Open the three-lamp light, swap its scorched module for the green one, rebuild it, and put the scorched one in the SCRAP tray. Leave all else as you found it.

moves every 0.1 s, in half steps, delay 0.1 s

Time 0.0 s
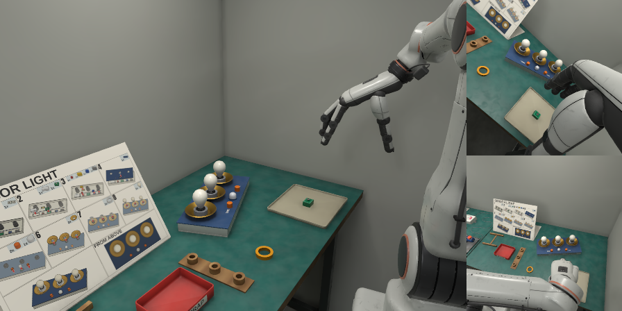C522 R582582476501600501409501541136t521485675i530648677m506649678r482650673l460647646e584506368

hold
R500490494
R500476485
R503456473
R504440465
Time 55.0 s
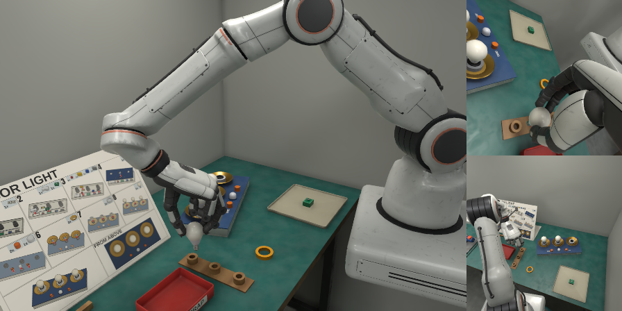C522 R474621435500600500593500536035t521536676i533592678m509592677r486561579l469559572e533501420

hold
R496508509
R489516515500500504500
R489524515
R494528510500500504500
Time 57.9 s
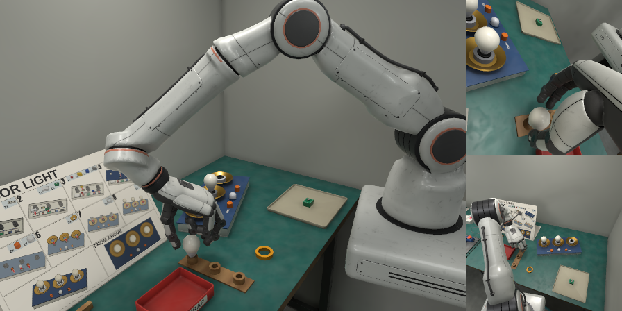C522 R472632438497600500594503535054t521528676i534604678m509604678r486556592l470555584e529507421

R504436512500510500500
R505426535500526500500
R506436565498544499500
R508456590499556497500
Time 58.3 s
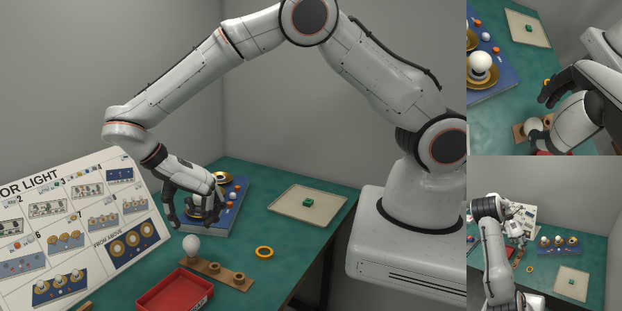C522 R472618443497600501597503523054t521528676i533604678m509604678r486557593l469555585e533502424

R509476603499564497500
R509488603499566497500
R510494602498568499500
R511498600500566500500
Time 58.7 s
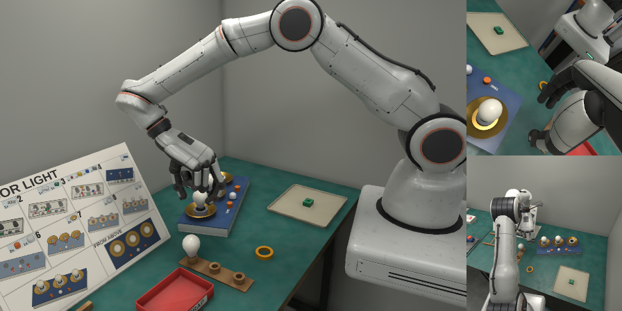C522 R474613464499600501597501475054t521528676i533604678m509604678r486557593l469555585e532506439

R511498600500566500500
R509500599500566500500
R509500599500564500500
R510498602499562502500
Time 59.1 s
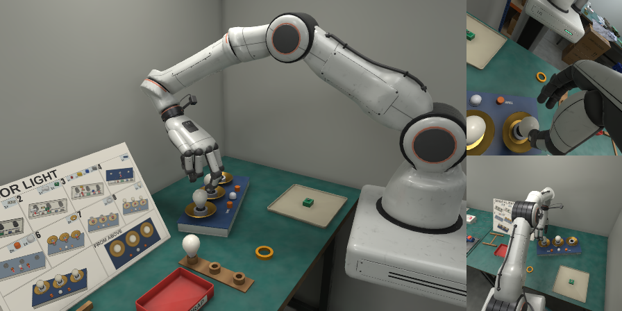C522 R475613486501600501572500430054t521528676i533604678m509604678r486557593l469555585e533513456

R509498594499552502500
R507498583501542503500
R504500562501528503500
R505500545502518501500
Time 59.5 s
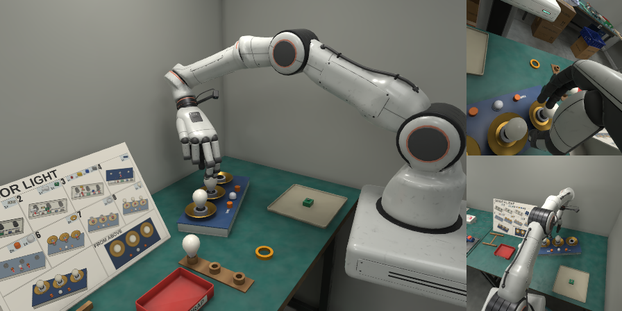C522 R477613505501600499541499409054t521528676i533604678m509604678r486557593l469555585e536522471

R504500528502510501500
hold
hold
R501498498502500501500
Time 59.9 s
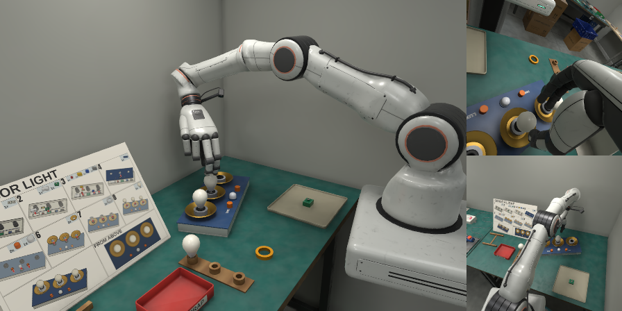C522 R477613511501600499535499406054t521528676i533604678m509604678r486557593l469555585e538526475

hold
hold
R501498498
hold
R500498496
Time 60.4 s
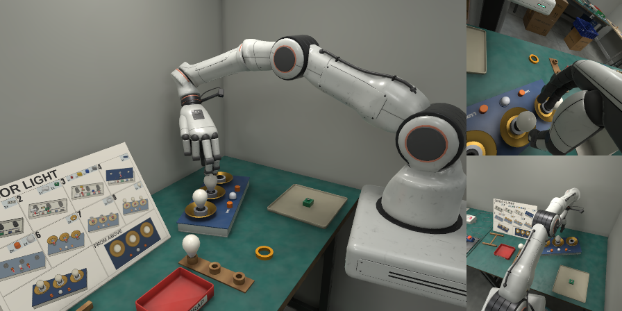C522 R477613511500600500535500406054t521528676i533604678m509604678r486557593l469555585e538526475

hold
hold
hold
R509508504
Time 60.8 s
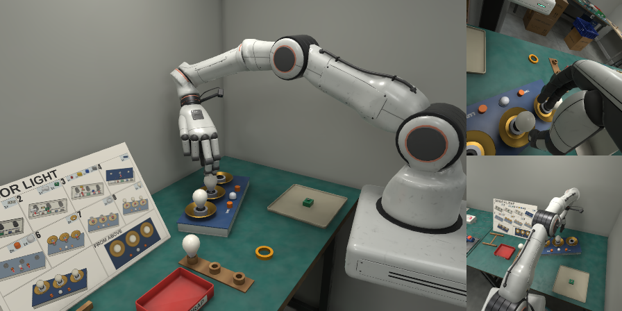C522 R477613510500600500535500406054t521528676i533604678m509604678r486557593l469555585e538526474

R517520507
R517528507
R511530505
R504528500
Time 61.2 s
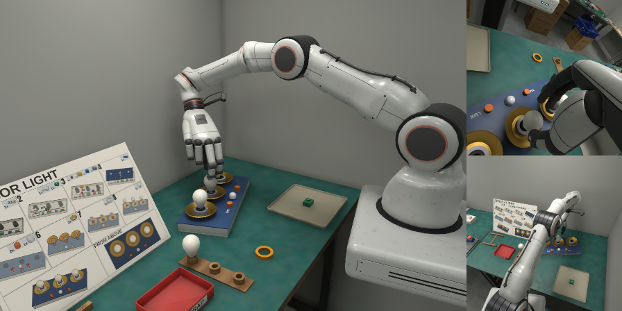C522 R479618512500600500534500406054t521528676i533604678m509604678r486557593l469555585e538526475

R503526499
R503522499
R503516499
hold
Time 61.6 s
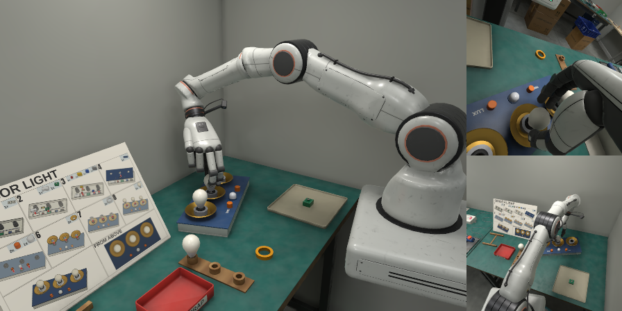C522 R480624512501600500535500406054t521528676i533604678m509604678r486557593l469555585e538528476

hold
hold
Rt500503500i500498500m500497500
Rt500505500i500495500m500495500
hold
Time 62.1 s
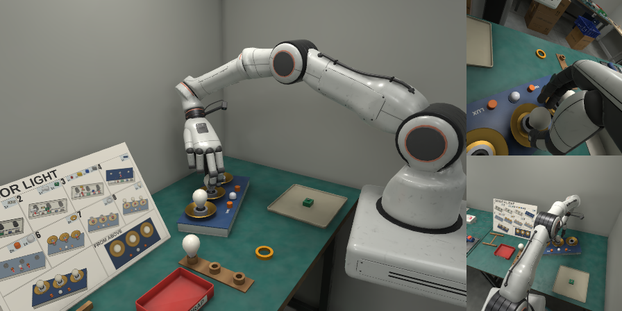C522 R480625512500600500535500406053t521529676i533604678m509603678r486557593l469555585e538529476

Rt500504500i500495500m500495500
Rt500503500i500495500m500495500
Rt500503500i500495500m500495500
Rt500499500i500495500m500495500
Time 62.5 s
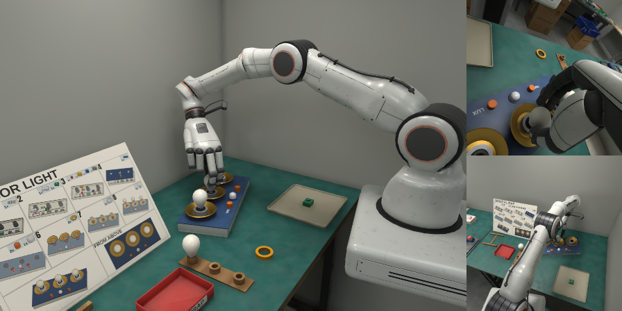C522 R480625512500600500535500406041t521534676i533597678m509597678r486557593l469555585e538529476

Ri500495500m500495500
Ri500495500m500501500
Rt500501500i501500500m500499500
Rt500508499i500497499m500496499r500501499l501501499
Rt501514497i499495498m500493497r500500496l501501496
Rt501511498m500494498r500500496
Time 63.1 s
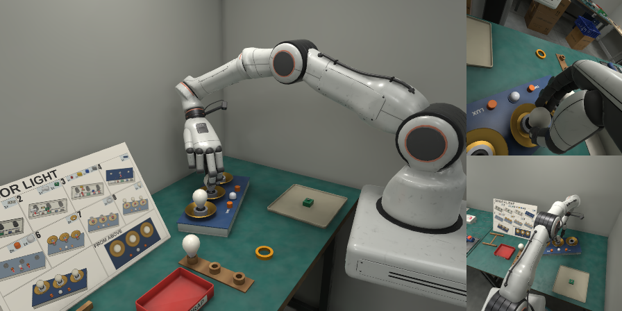C522 R480625512500600500535500406037t522534677i534592678m509594678r486557593l470555585e538529476

Rt501512497i499494498m499493497r500500496l501501496
Rr500500496l501501496
Rr500500496
Rt501511498m500493498r500501496l500501497
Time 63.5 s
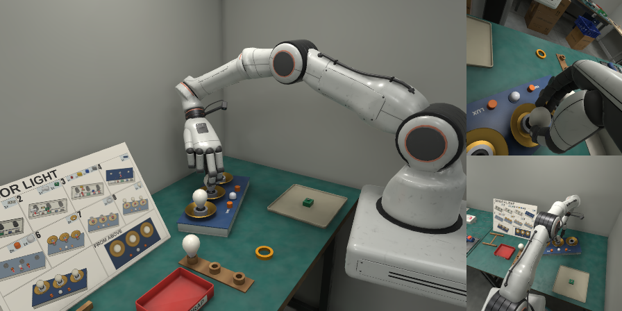C522 R480625512500600500535500406035t522536676i534591678m509593678r486557588l470557579e538529476

Ri499495499r499501496l500501497
hold
Rr499501497l500501497
R502498501
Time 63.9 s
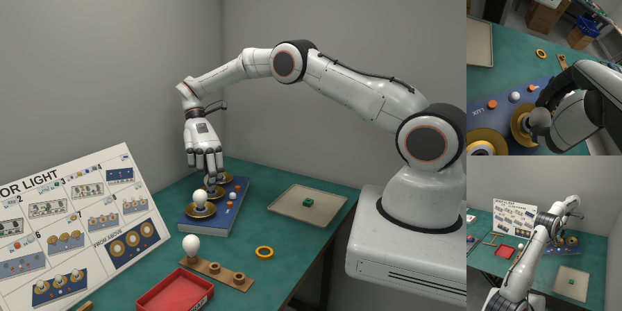C522 R480625512500600500535500406035t522536676i533591678m509593678r486558583l470558575e538529476

hold
Rt500511498r500502498l500501498
Rt500513497i499493498m500492497
Rt501515497m500491497r500502499l500500499
R502498501500478500500t501517496i499492497m500490496
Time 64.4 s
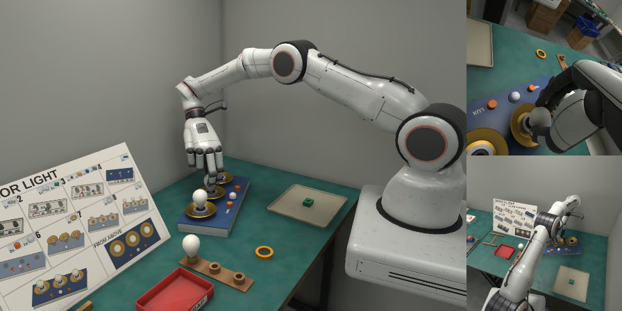C522 R480625512500600500535500406035t521536676i533591678m509593678r486560579l469560572e538529476

R502498501500440500500
R499500502502414501500i499491498
R499500502502404501500t496516496m500491497
R499500502503400499500
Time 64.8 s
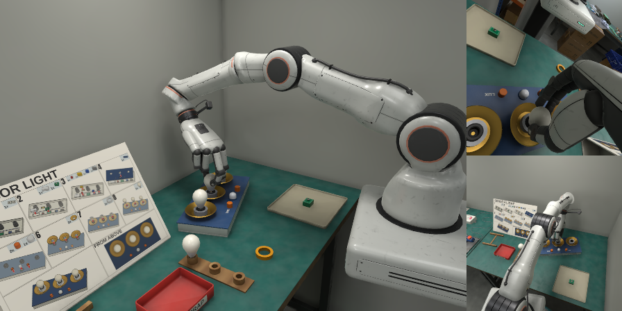C522 R480624512499600499573500432034t526537676i534592678m509593677r486561579l468559572e533532473

R499500502503400499500
R498500499503400499500
R498502499503400499500
R498502499503400499500
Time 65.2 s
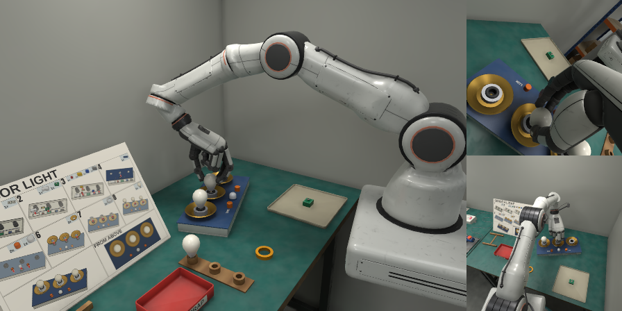C522 R479624513499600499600501500034t521537676i534590678m509593678r486561579l468559572e530523462

R499500497503400499500
R499500497503402499500
R501502498500400500500t502517496i499494498
R502502496500400500500
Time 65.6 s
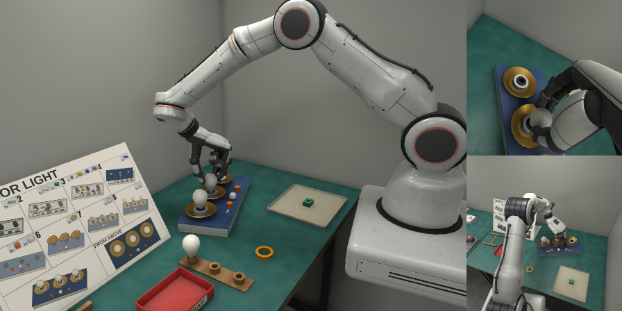C522 R478624513500600500572500569034t520536676i534590677m509593677r486561579l468559572e536506451

R502502496502402501500
R503500497502402501500
R503500499501402503500
R503502499501402503500
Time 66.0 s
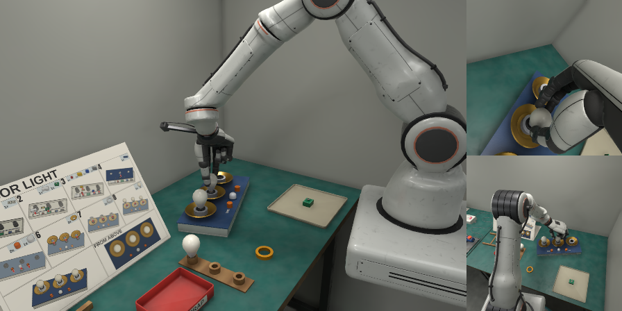C522 R478624512501600500506500600034t521536676i534589677m509592677r486561579l468559572e549491446

R505502498499402502500
R505502498500422500500t501510498i499498500m500496499
R505502498501462503500t500501500i500499500m500499500
R504502500499490502500t499499500i500501500m500501500
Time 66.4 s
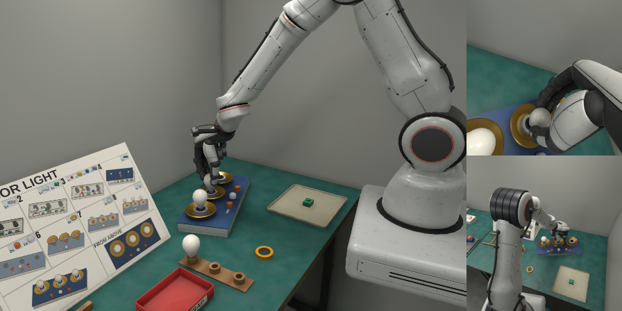C522 R478624511501600500446500584035t522535676i534590677m509592677r486561579l468559572e560485447

Rt499498500m500501500
R504502502500518500500t499498500i500502500m500502500
R504500502500558500500t499498500i500502500m500503500
R501498503500588500500t499494500i500510500m500509500r500498503l500499502
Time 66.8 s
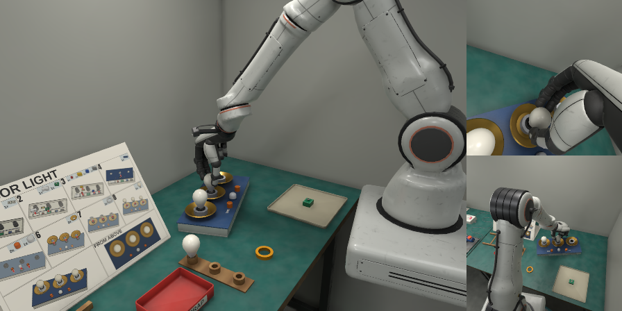C522 R478624512500600500454500589040t521532676i534592677m509594678r486561579l468559572e560485447

R500498500500598500500i500510500r500497509l501497507
R503500499501598498500t500498500r500499507l501498505
R503500499501598498500t501502500r500499504l502497505
R503500497499600497500m500501500r500500503l501498504
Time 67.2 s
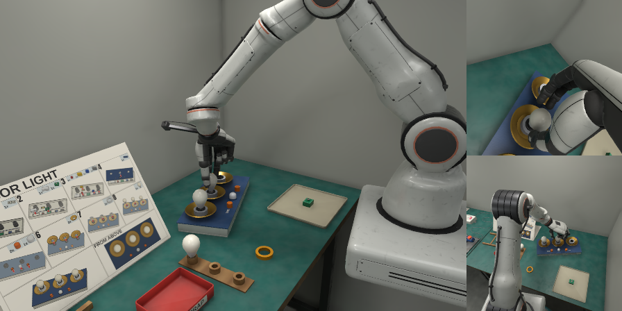C522 R478624513499600500526500597053t521528676i534602677m509602678r486558587l469557578e549491446

R503500497499600497500l501498504
R503500499499598497500i500501500r500500503
R504500500498598499500r500500503l501500502
R504500500498598499500r500500503
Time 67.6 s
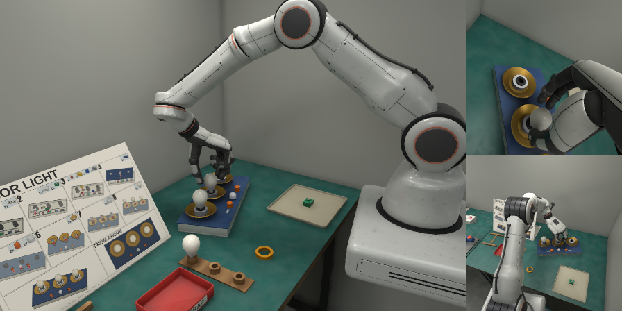C522 R479624513500600501585500553052t522530676i534603677m509603678r486558591l470554582e536505451

R503502499498598499500r500500503l500501502
R503502499497598501500
R503500497497598501500
R505498498497600501500
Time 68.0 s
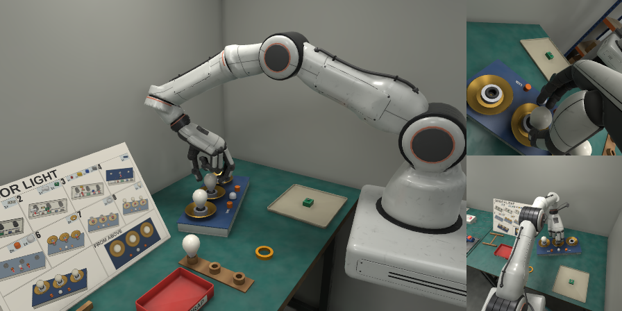C522 R479624513500600502598500481052t522530676i534603678m509603678r486558594l470555584e530523462

R503500499497598501500
R503498499497596503500t500505500i500497500m500495500
R503498497497594503500
R505496498498580504500i500497500m500495500
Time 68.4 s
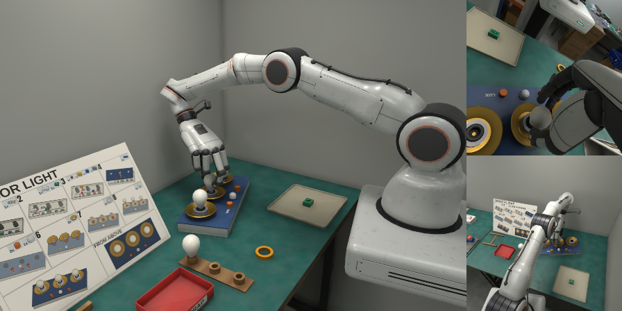C522 R480625512501600501559500419048t522532676i534602678m509601678r486558594l470555585e533533473

R503496499498544504500t500503500i500497500m500495500
Rt500503500i500497500m500495500
Rt500503500i500497500m500495500
Rt499499500i500497501m500501500
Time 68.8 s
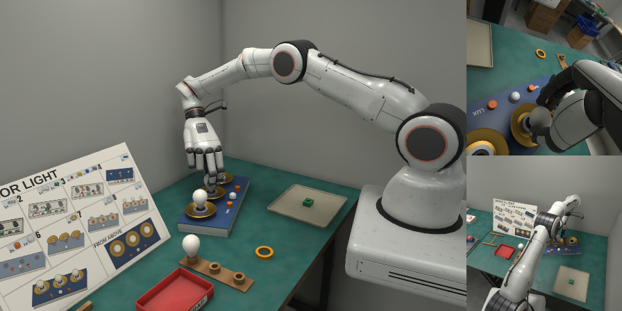C522 R480624512501600500534500406040t522535677i534598677m509596678r486558594l470555585e538529476

Ri500497501
R503498499500500500500i500496500
R503498499500486500500i500494500
R502498501500452500500i500494500
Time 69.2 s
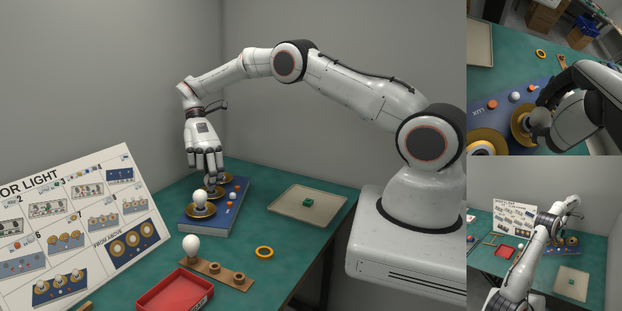C522 R480624512500600500538500408039t521534677i534593678m509597678r486558594l470555585e537529476

R500500500500422500500t500501500i500499500m500499500
R498500499502408501500t501508499i499497499m500496499r500500498l500501499
R498500499503402499500t501515497i498493497m499493498r500500496l501501496
R500500500503400497500t501519496i498489497m499491497r500500496
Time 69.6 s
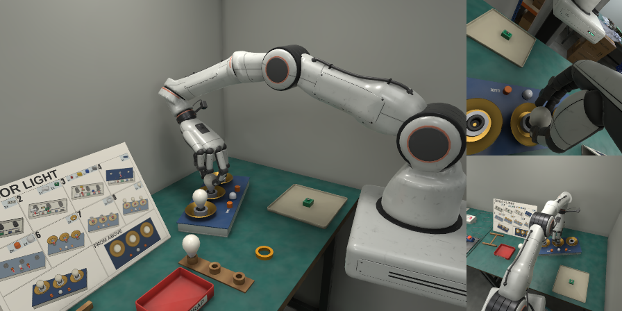C522 R480624513498600499582501442037t521536677i534593679m509596678r486558593l470556584e532531471

R500498500502400496500r500500496l501501496
R500498500501402498500t502518496i499489497r500500496l501501496
R500498500503402499500m500492497r500500496
R501500498503402499500r500501496l500501497
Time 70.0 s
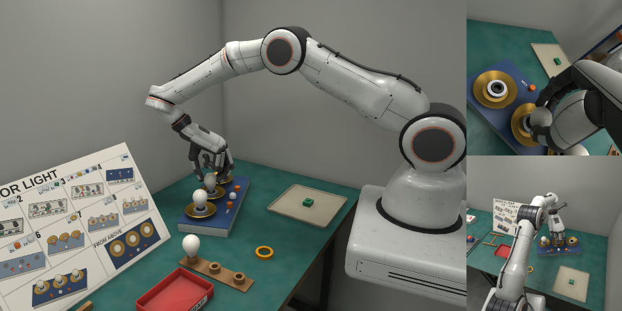C522 R479624513499600499599501514035t520537676i534592678m509594677r486558587l470557578e531520460

R501500498503402499500r499501496l500501497
R501498498503402499500
R503498499503402499500r499501496l500501497
R503500499502402501500
